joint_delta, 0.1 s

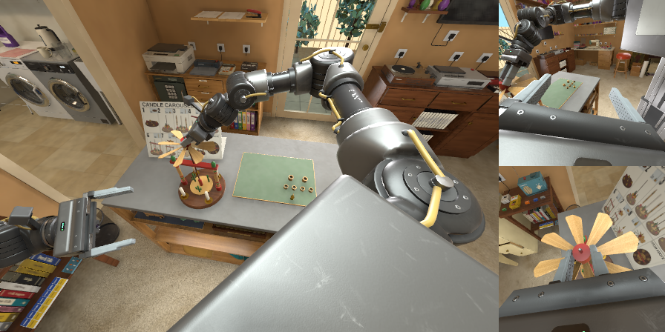R joints 93 47 -102 107 -34 -15 -77, 637 -186 318, 56 47 -68, 64 -77 0, 30. L joints 60 43 -70 106 -34 45 -142, 427 54 368, -37 -93 -7, -88 37 -29, 110. Torso joints 925. Base. Head -39 50. Camera 110 -49 756, 50 -41 -76, -64 -77 0

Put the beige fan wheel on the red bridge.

R495499499499505497496492 L500501500500500501500500 B500500500
